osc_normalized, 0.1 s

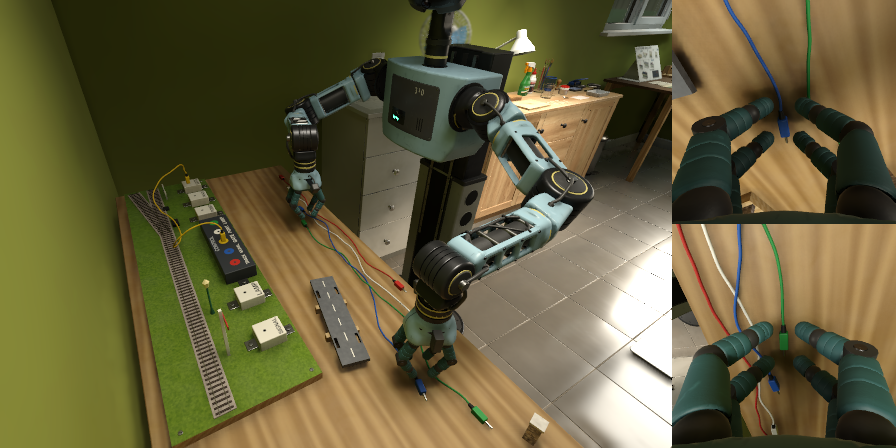R 434 -31 63, -1 0 -100, 99 -12 -1, 18, tips 19 -17 131, 19 17 131, -19 17 131, -19 -17 131. L 468 514 43, 0 0 -100, -89 46 0, 18, tips 19 17 131, 19 -17 131, -19 -17 131, -19 17 131. Base. Camera 818 783 605, -43 -72 -55, -87 50 3

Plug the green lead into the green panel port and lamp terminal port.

[-0.002, 0.000, 0.010, 0.000, 0.000, 0.000, 0.67, 0.000, 0.000, 0.000, 0.000, 0.000, 0.000, 0.000, 0.000, 0.000, 0.000, 0.000, 0.000, 0.002, 0.008, 0.044, 0.000, 0.000, 0.000, 0.67, 0.000, 0.000, 0.000, 0.000, 0.000, 0.000, 0.000, 0.000, 0.000, 0.000, 0.000, 0.000, 0.000, 0.000, 0.000]
